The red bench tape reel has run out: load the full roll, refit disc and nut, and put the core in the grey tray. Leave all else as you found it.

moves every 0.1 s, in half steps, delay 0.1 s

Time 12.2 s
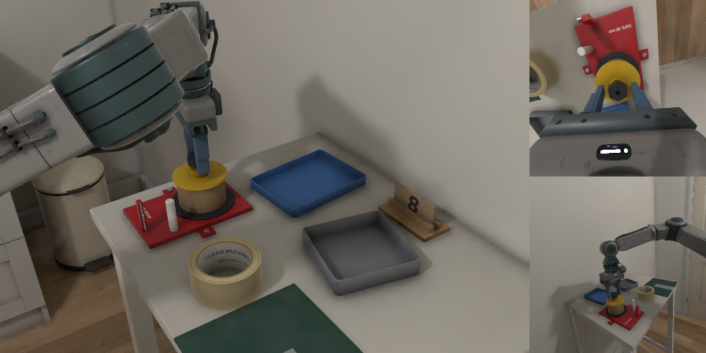C531 R469626468500600500466500594048e464553382

R500498500500552500500
R500496500498582498500e486474507
R500498500498600500500
R500500500500608500500
R500500500500610500500e478464510
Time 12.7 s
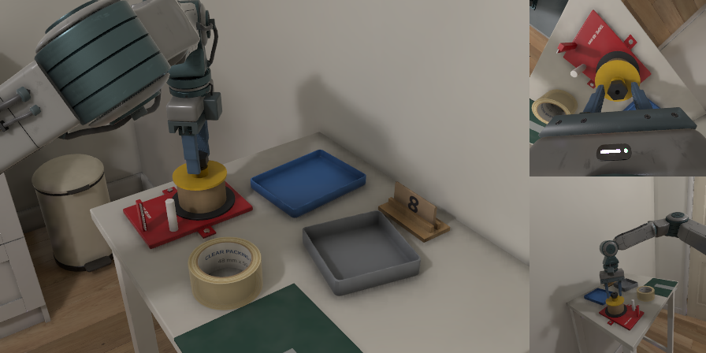C531 R470626468500600500540500592048e460545384

R498498500500610500500
R500500498500610500500e475464513
R500500500500610498500
R498500500500612500500e474468517
R498500500500612500500
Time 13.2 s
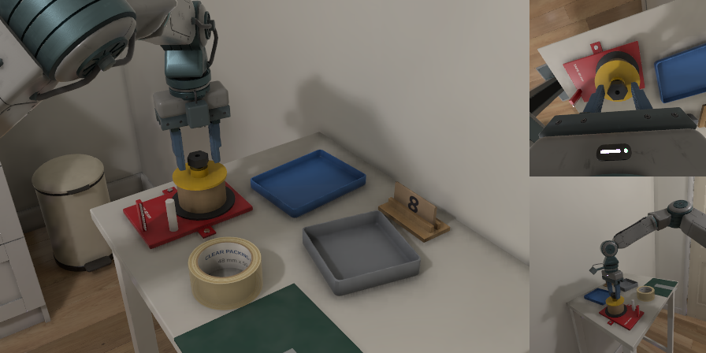C531 R470626468500600500600500501048e453535388

R500500500500610500500e472470519
R500498500500610500500
R500500500500612500500e469472520
R500500500500612498500
R500500500500610500500e471476523
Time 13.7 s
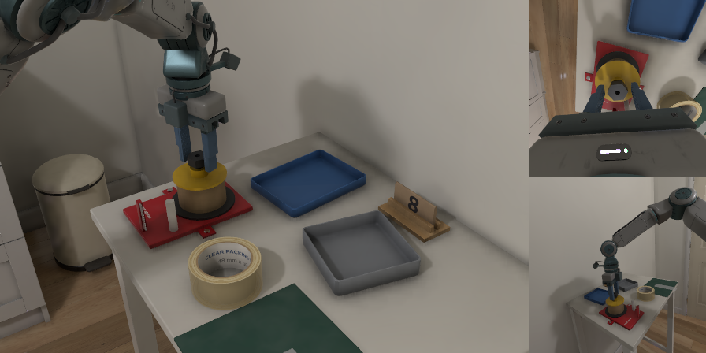C531 R470626468500600500560500420048e444527394

R498500500500610500500
R500500500500610500500e473480523
R500500500500610500500
R500500500500612500500
R500500500498612500500e473486523
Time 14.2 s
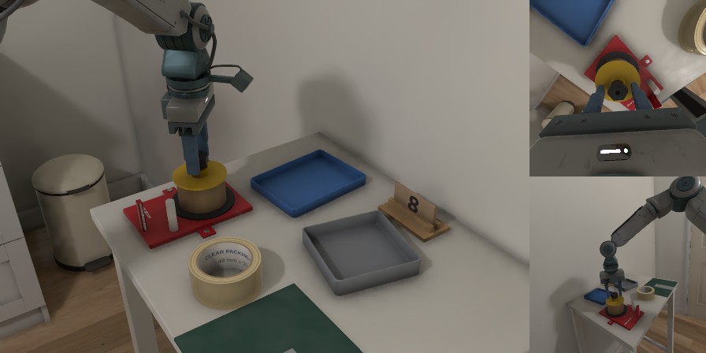C531 R470626468500600500461500408048e436521401

R498498500498610500500
R500500498500610500500
R500500500500610498500e476490520
R500500500500606498500
R500500500500596500500
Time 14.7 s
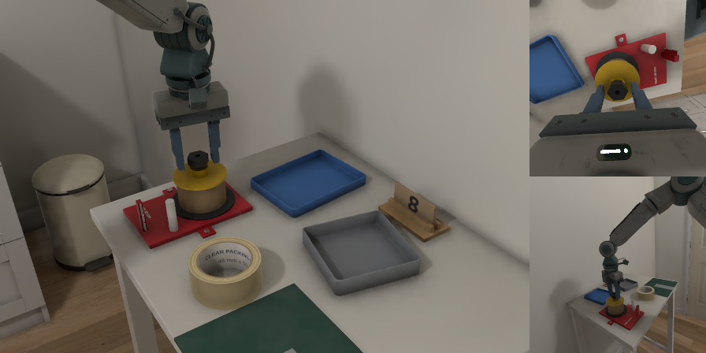C531 R470626468500600500401500486048e429519406

R500500500500570500500
R500500500498534500500
hold
R500500500500500500500
hold
R500500500500500500475
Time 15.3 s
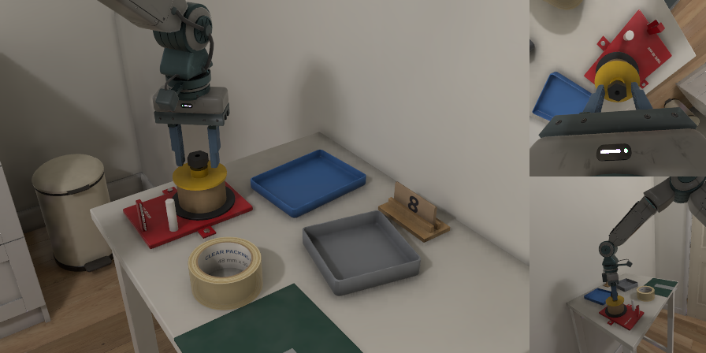C531 R470625468500600500402500519048e427518409

hold
hold
hold
R498500500500484500500
R498500500500450500500
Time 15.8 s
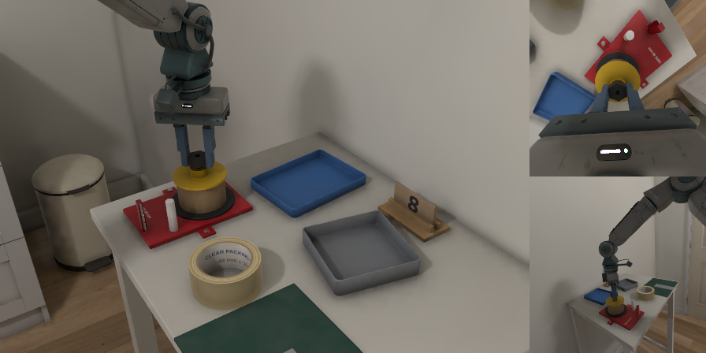C531 R470625468500600500401500515031e427518408

R498500500500420500490e520506480
R498500500502400500500
R498500500502392500500
R498500500500390502500
R498500500500388502500e532514474
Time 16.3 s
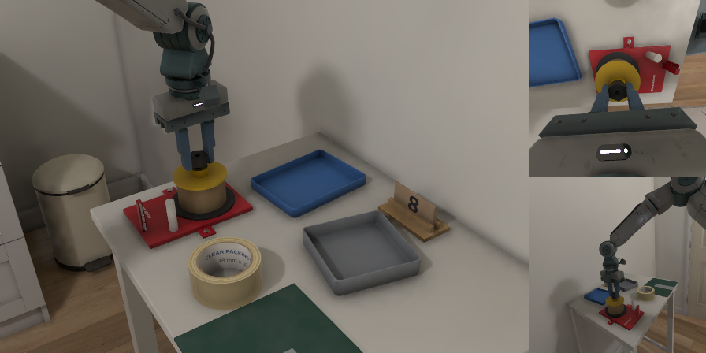C531 R470625468501600500427500431030e432520403

R498500500500388502500
R498500500500390502500
R498500500500390502500e532522474
R498500500500388502500
R498500500500388502500
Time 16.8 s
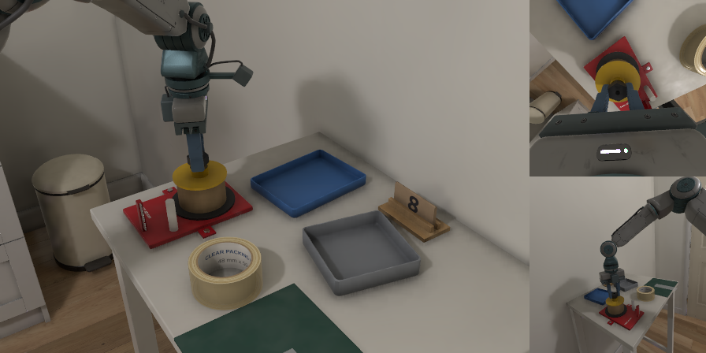C531 R470626468501600500523500403030e440525396

R498500500500390502500e535526476
R498500500498390502500
R498500500498388502500e535532478
R498500500498388502500
R498500500498390502500e535536480
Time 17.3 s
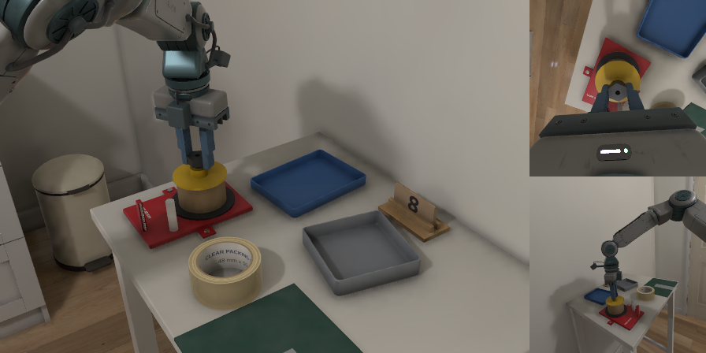C531 R470626468500600501598500482030e449532390

R498500498498390502500
R498500498498388500500
R498500498498388500500e529538485
R498500498498390500500
R498500498498390500500
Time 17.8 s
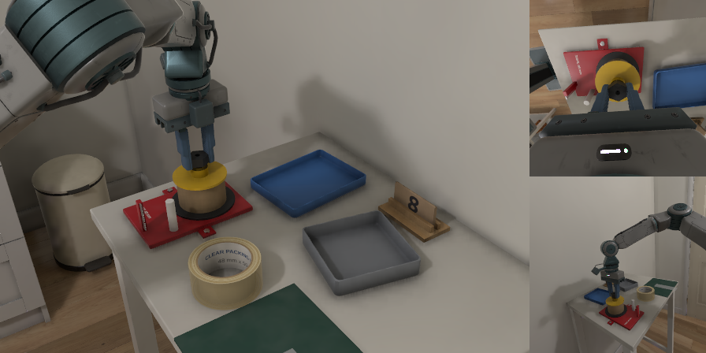C531 R470626468500600500573500569030e457541385

R498500498498388500500e524538491
R498500498498388500500
R498500498498394500500e522538492
R498500498498406500500
R498500498500430500500
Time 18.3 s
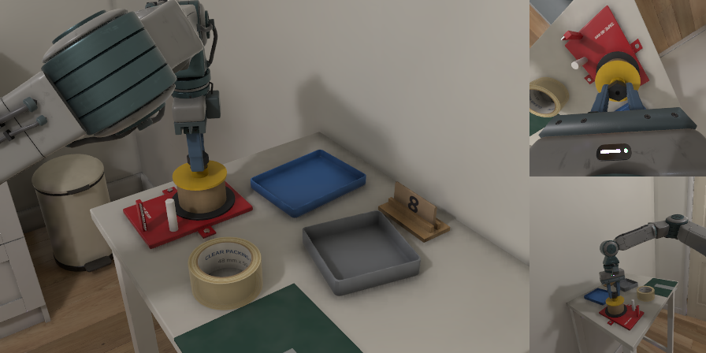C531 R469626468500600500482500598030e463551382

R498500498500464500500
hold
hold
R500500500500500500500
hold
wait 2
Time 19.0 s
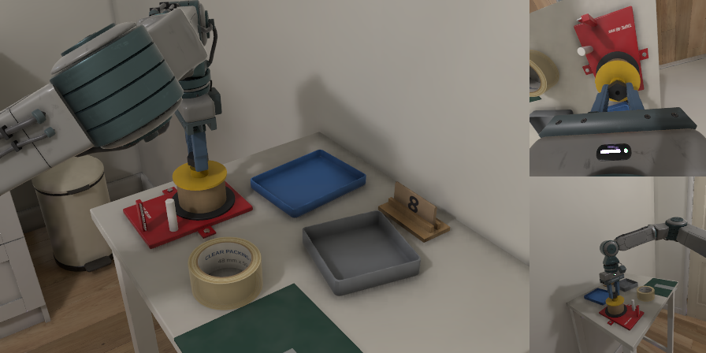C531 R469626468500600500466500594030e464552382

R500500500500502500518
hold
R500500500500500500500
hold
hold
R500500498500526500500
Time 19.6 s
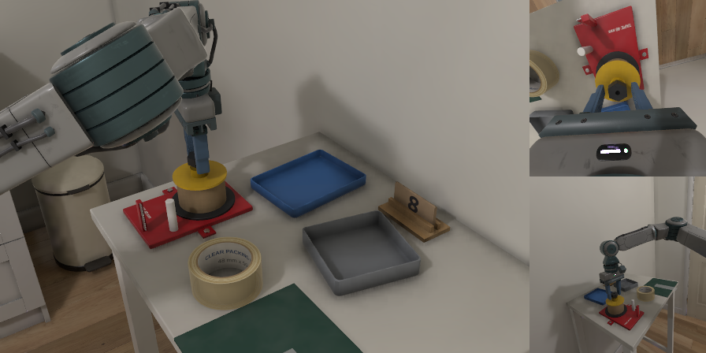C531 R469626468500600500466500594048e464552382

R500500498500562500500
R498500500500588500500e486474507
R498500500500602500500
R500500500500608500500e479466512
R500498500500612500500
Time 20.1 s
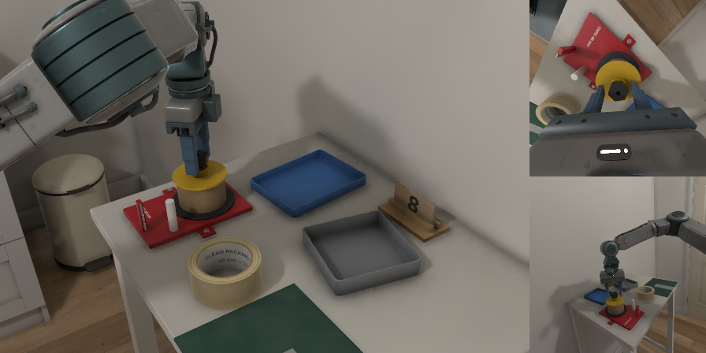C531 R469626468500600500545500589048e459544384

R500500500500612500500e477466514
R500500500500610500500
R500500500500610500500
R500498500500612500500e472466519
R500498500500612500500
